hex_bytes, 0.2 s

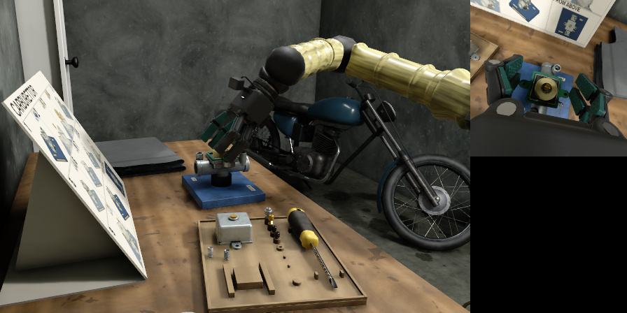R -38 237 873, -64 73 -25, -36 0 93, 94. Camera 1164, 0 28 96, 100 -1 0

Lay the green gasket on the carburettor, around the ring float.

7F48028088008008002D0
